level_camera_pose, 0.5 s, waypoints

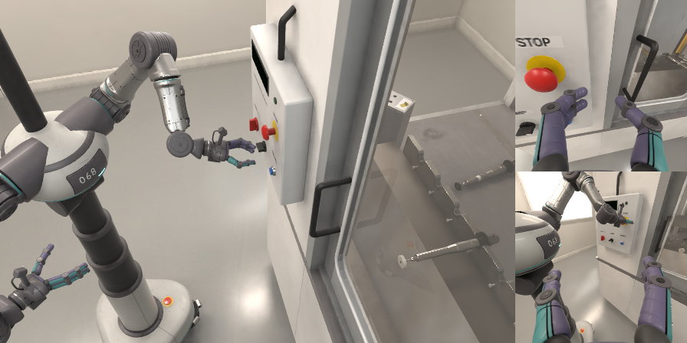R -387 755 435, 52 10 85, 85 -6 -52, 83, tips 0 -50 96, 8 49 97, -8 49 97. L -28 773 725, 96 28 5, 4 5 -100, 29, tips 0 21 96, 8 -20 97, -8 -20 97. Camera 2036, -1 75 66, 100 2 0
R403689359552510585585494448083t500500500i500500500m500500500 L493693431596528505504505400029t500500500i500500500m500500500

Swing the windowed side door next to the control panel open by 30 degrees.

L517693409583546469465500406042t500506500i500494500m500493500
